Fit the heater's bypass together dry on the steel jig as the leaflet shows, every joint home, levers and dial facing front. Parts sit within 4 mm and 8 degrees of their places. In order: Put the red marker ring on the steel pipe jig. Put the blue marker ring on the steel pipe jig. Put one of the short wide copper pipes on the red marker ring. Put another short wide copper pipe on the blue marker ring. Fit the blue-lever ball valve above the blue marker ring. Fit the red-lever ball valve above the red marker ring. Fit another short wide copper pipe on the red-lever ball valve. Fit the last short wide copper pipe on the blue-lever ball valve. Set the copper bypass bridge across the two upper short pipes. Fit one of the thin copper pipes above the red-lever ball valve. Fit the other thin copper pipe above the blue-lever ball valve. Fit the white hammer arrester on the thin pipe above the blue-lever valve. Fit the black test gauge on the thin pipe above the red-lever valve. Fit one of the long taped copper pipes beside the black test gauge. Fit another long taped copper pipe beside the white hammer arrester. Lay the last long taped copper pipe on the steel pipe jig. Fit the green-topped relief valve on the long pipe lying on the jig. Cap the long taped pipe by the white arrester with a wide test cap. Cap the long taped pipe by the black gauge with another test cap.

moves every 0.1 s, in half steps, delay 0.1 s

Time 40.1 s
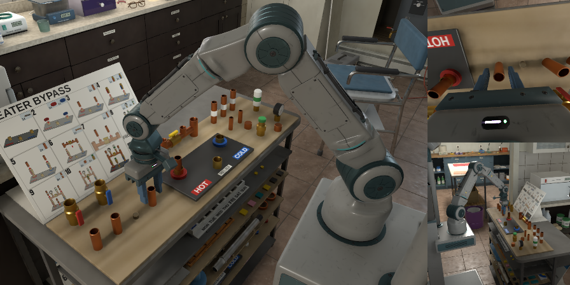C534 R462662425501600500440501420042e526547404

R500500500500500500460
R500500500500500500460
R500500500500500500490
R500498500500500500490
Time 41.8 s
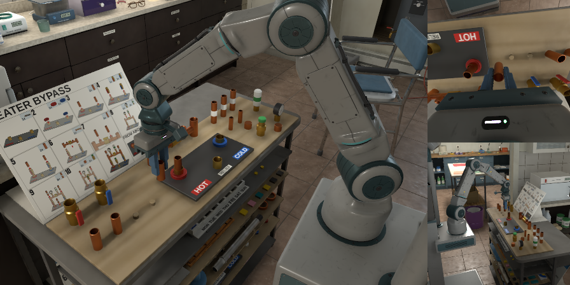C534 R469645435501600500440501420022e538539408

R553468576
R558488584
R563502591
R562508593
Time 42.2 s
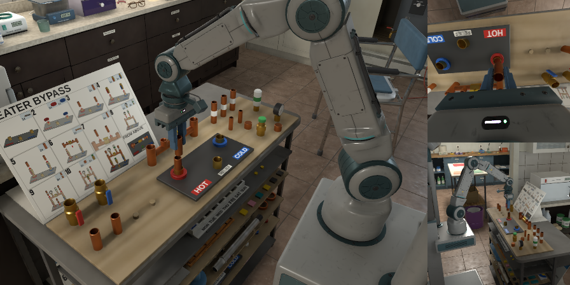C534 R480638451501600500440501420022e546535413

R564516593
R564520593
R564522593
R563522591
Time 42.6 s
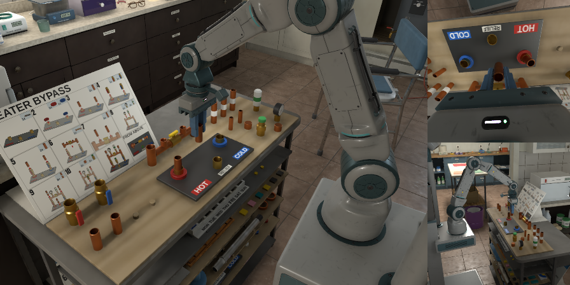C534 R495641473501600500440500420022e548535423

R559522586e493512535
R552522574
R536524550
R520524528
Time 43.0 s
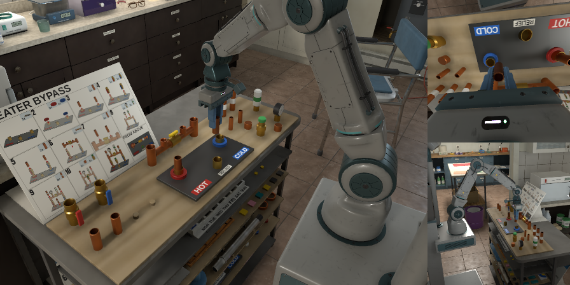C534 R507646489502600499440500420022e547538430

R508516510
R501506502
hold
hold
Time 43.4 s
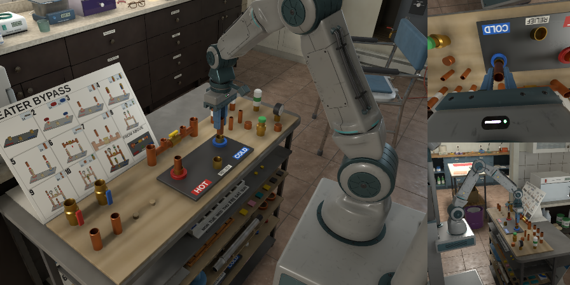C534 R508649492502600500440501420022e546539431

R500510500
R502518499
R502524499
R500522500
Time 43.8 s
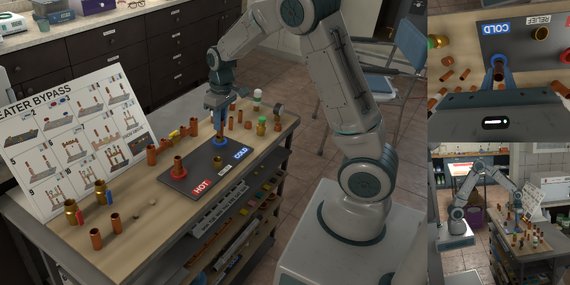C534 R508651492502600500440501420022e545539432

R498520501
R500520500
R500518500
R500514500
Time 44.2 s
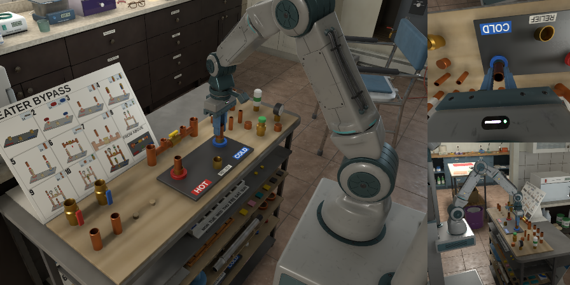C534 R508656491502600500440501420022e543541434

R500508500
hold
hold
R500502500500500500512
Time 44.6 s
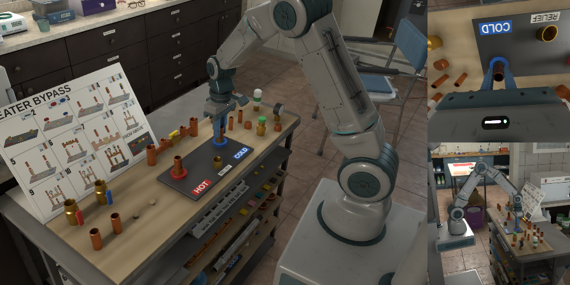C534 R508657492502600500440501420022e543541434

hold
hold
hold
R500486500
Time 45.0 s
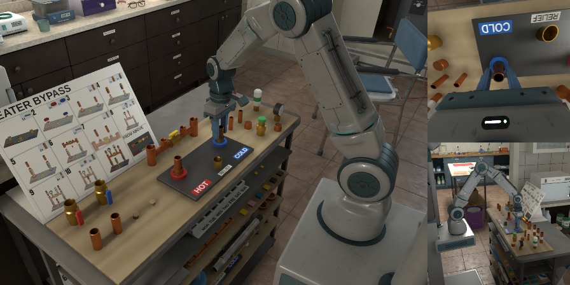C534 R508657492501600500440501420034e543541434

R499464498
R496450495
R487452488
R469462476
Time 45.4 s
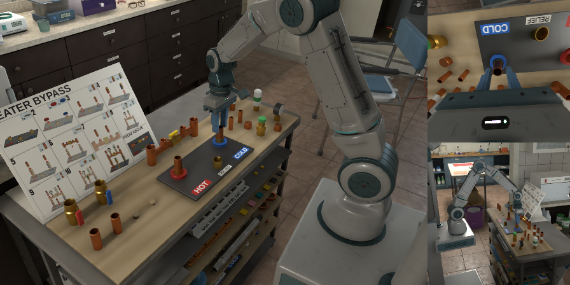C534 R507649491501600500440501420034e546538431

R448474459
R432482444500500500518
R421488435
R417490430
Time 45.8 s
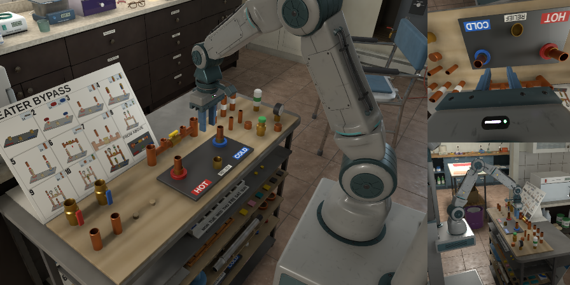C534 R496645482501600500440501420050e545538427

R415490431
R415492431
R415494431
R415494431
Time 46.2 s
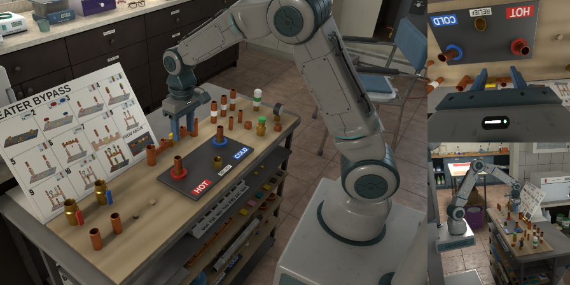C534 R476643465502600500440501420052e537541420

R415496431
R415500431e456526471
R415504431e453530470
R415506431
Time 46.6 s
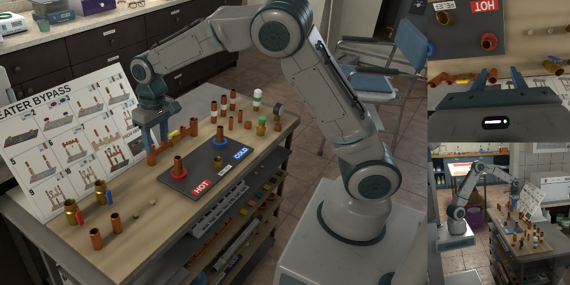C534 R458643451502600500440501420052e528546414

R417508430
R417510430
R415510431
R420512436
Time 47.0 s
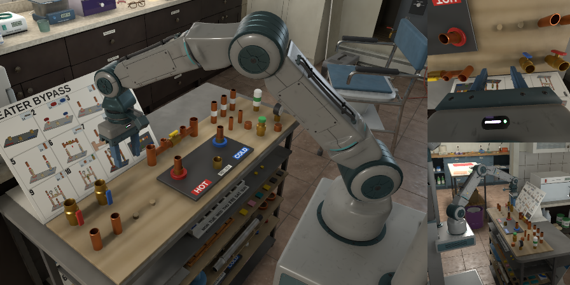C534 R441644436502600501439501420052e518555409

R429514443
R447518455
R468522474
R485520489
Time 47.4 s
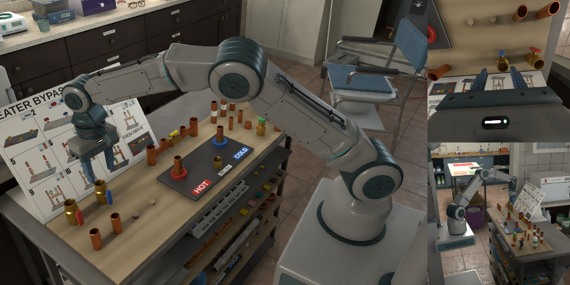C534 R429648427502600501439501420052e510564406

hold
hold
hold
hold
R500514500
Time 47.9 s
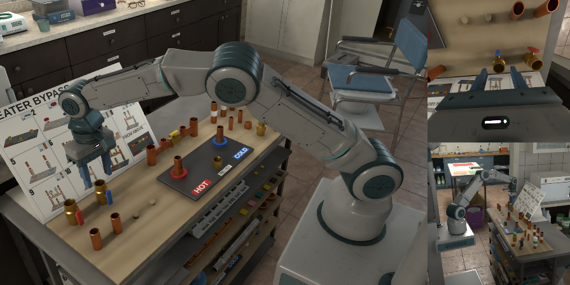C534 R428650427501600500440501420052e510565406

R502528499
R502544499500502500500
R500548500
R500544500
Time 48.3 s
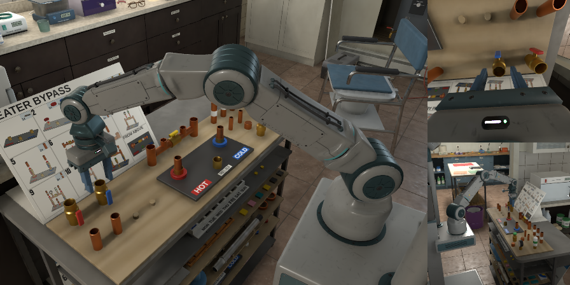C534 R429656426501600500439501421052e508568406

R500536500
R500522500
R500512500
hold
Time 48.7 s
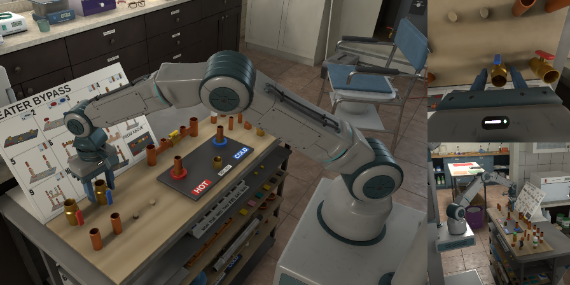C534 R428663426501600501439501421052e507570406

hold
R500500500500500500460
R500500500500500500460
R500500500500500500460
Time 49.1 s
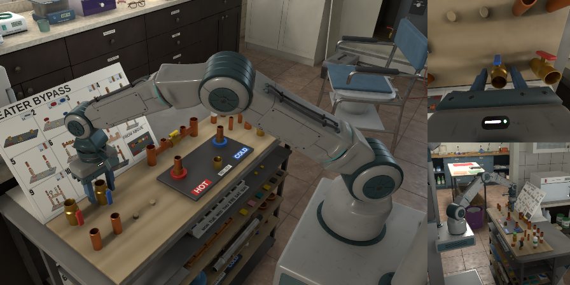C534 R429663426501600500439501421050e507570406

R500498500500500500490
R500498500500500500490
R500498500500500500490
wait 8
R503482501
R505464502
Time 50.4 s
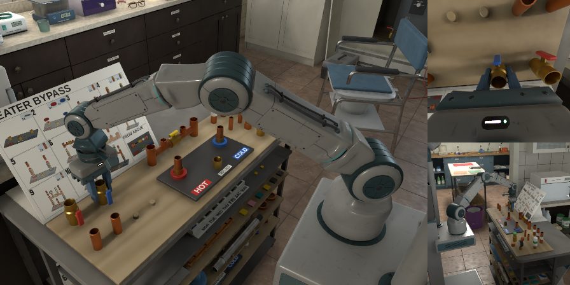C534 R429663426501600500439501421033e507569406

R515456511
R530458525
R548458543
R566458555
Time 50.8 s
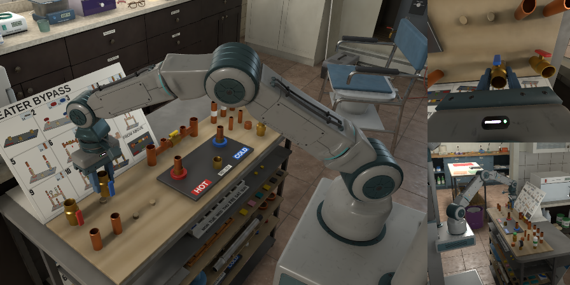C534 R433655430501600500439501421033e512562408

R578460563e552442515
R579460565
R579458565
R579458565
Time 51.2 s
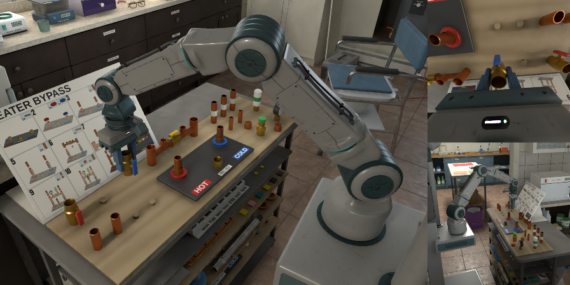C534 R448646443501600500439501421033e524550412

R580462564500498500500
R580468564
R582478568
R583490570
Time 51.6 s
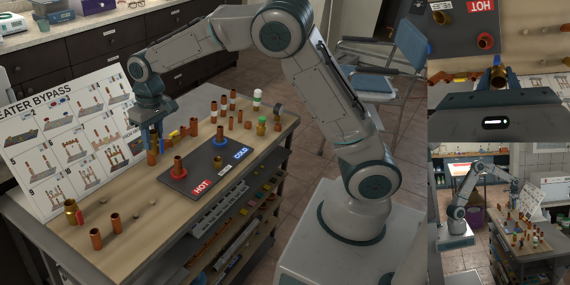C534 R463640454500600500440500420033e532543415

R585496569
R585496569
R585496569
R585496569
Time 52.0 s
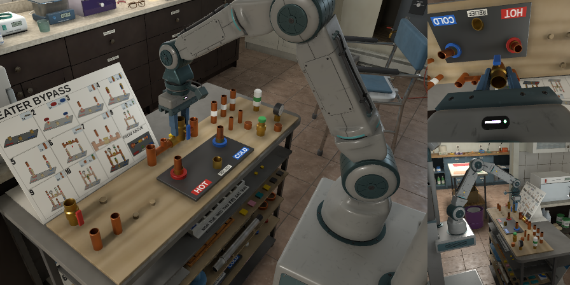C534 R483638471501600500440500420033e543537422

R585496571
R585496569
R575498562
R563502552
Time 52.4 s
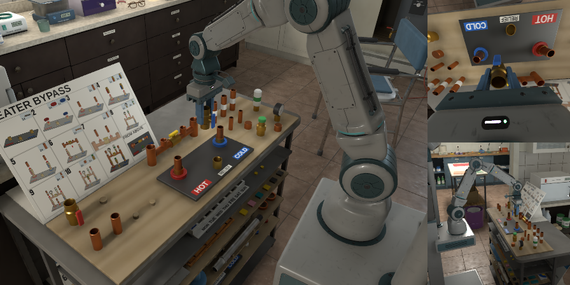C534 R500638485501600500440500420033e550535427

R542510535
R523516519
R509512507
R503504501
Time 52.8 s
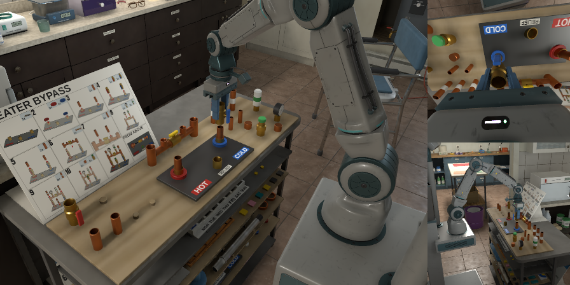C534 R508640491501600500440500420033e551536429

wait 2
R500500500
hold
R500502500
hold
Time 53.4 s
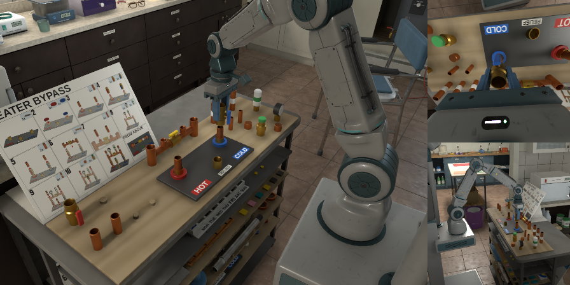C534 R508641492501600500440500420033e550536429

hold
hold
R499508498
R499516498e485506500
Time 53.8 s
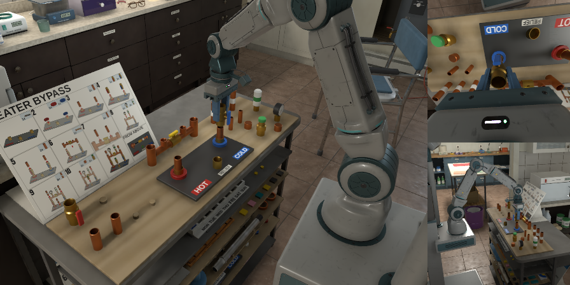C534 R508642491501600500440500420033e550536430

R500522500e483508501
R500520500e489508505
R500520500
R500520500
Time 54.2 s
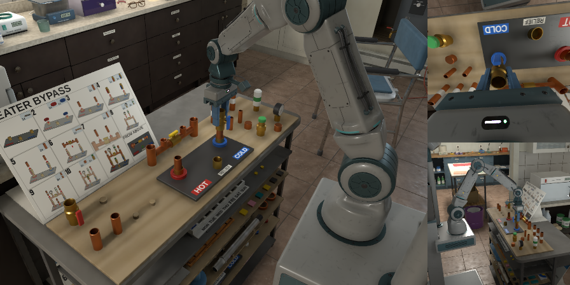C534 R508646491501600500439500420033e547538430

R500518500
R500512500
hold
R500504500
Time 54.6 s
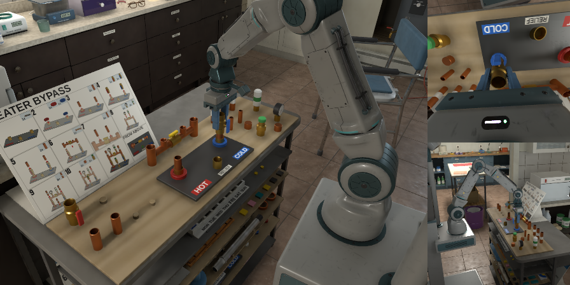C534 R508649491501600500440500420033e546538431

hold
hold
R500506500500498500512
hold
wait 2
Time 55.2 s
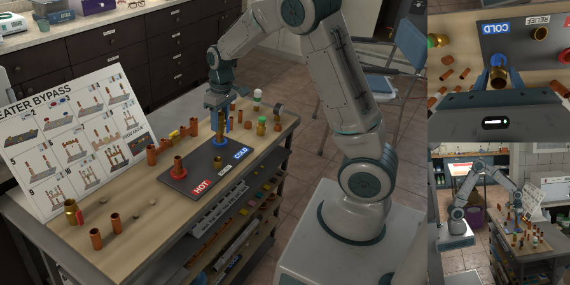C534 R508649491501600500440500420045e546539431

R502486499
R500462500
R497442499
R495434493
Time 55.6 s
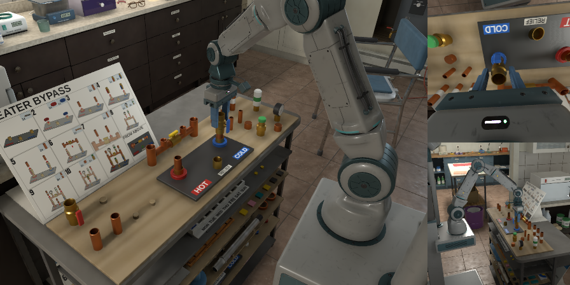C534 R508643491501600500440500420045e549537429

R482442483
R466460469
R443478452499500498507
R428492436
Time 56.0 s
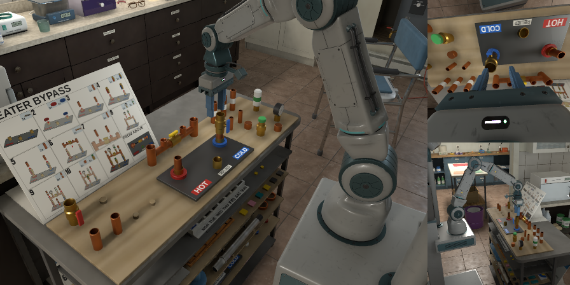C534 R501634485501600500440501420052e551535425

R418500428
R417506424
R417508424
R417508424
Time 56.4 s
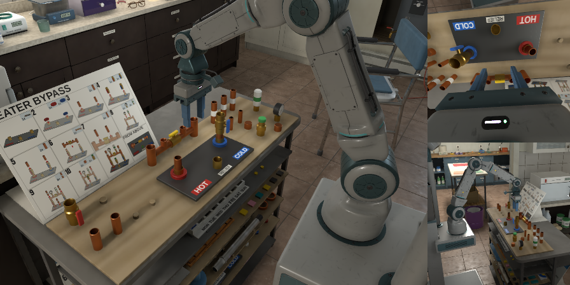C534 R484634470502600500440501420052e544537420

R416506426
R416506426
R418508426
R417510424
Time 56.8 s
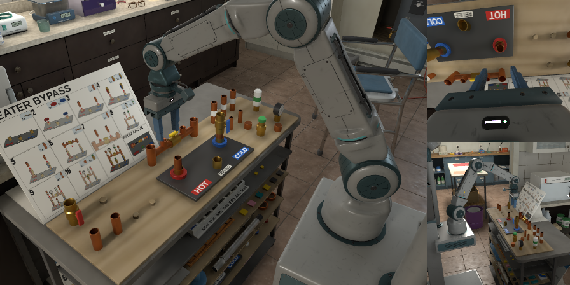C534 R466636454502600500440501420052e536541415

R417510424e450530469
R418512426
R418514426
R418516428
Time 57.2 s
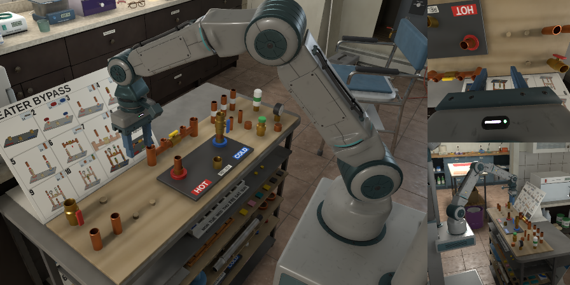C534 R451638441502600500440501420052e528546411

R418518428
R418518426
R418520426
R418520426
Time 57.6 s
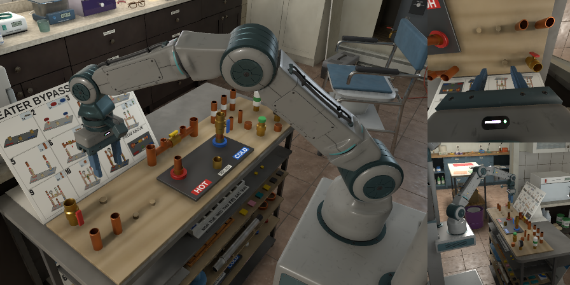C534 R431642423502600500440502420052e513560404

R422522431
R428522436
R446524453
R467526472
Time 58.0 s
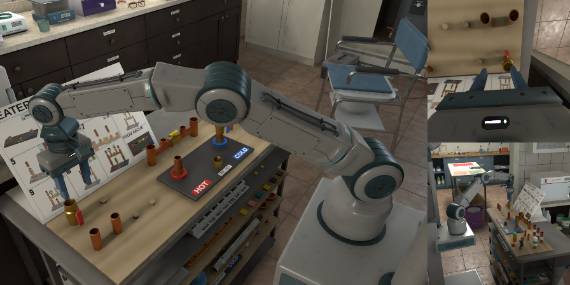C534 R417647410502600501440502420052e503577401

R484520487
R494510496
hold
hold
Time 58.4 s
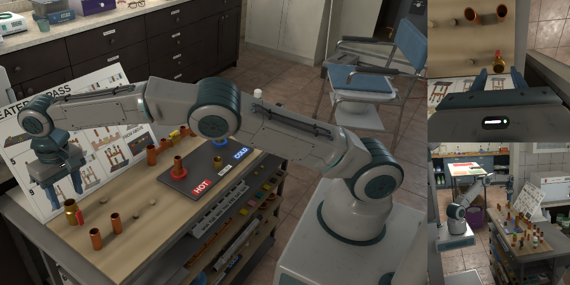C534 R415650408502600500440501420052e501580401

hold
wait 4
R500498500
hold
hold
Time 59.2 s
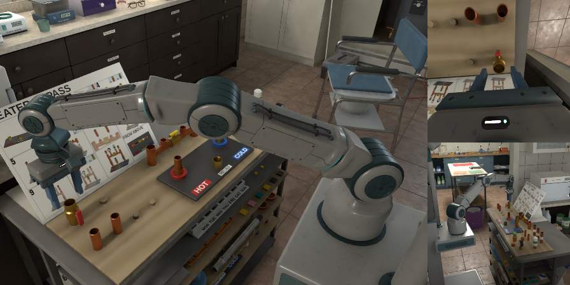C534 R415650408502600500440501420052e501580401

hold
R502514499501502502500
R502528499501504502500
R500542500
R498548501
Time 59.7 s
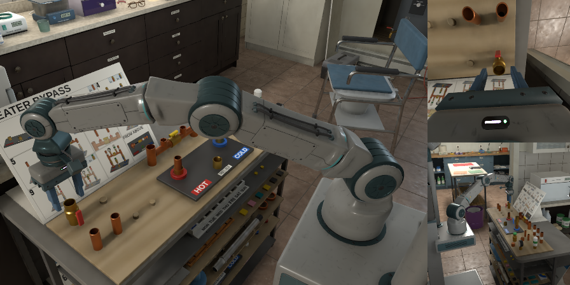C534 R415653408501600501439501421052e501581400

R500546500
R502536499
R500522500
R500512500
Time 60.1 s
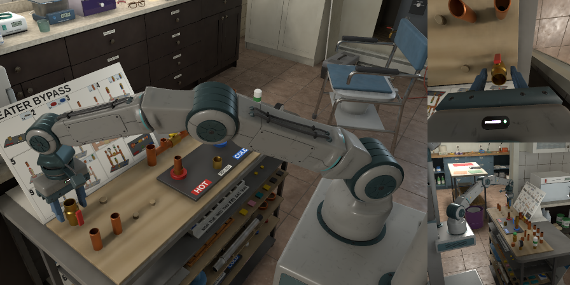C534 R415661408501600501439501421052e500583400

hold
hold
R500500500500500500460
R500500500500500500460
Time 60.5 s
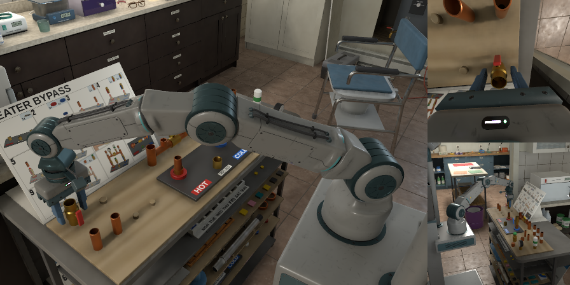C534 R415663408501600501439501421052e500583400

R500500500500500500460
R501500502500500500490
R501500502500500500490
R500500500500500500490
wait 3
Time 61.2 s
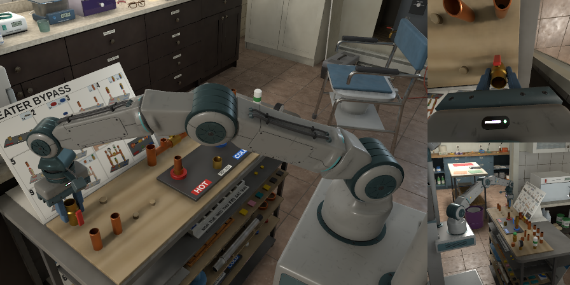C534 R415663408501600501439501421033e500583400

hold
R501484502
R503468503
R515456509
R529454518
R548456532
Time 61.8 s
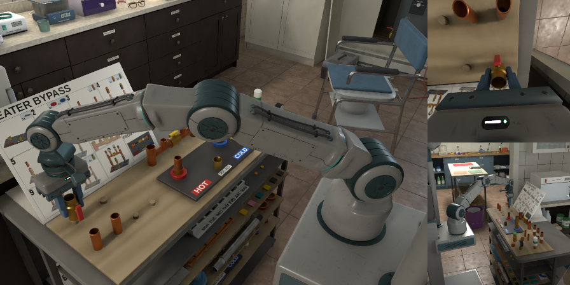C534 R416658409501600501439501421033e501580400

R564458545
R576460553e555418508
R581462555
R583464555
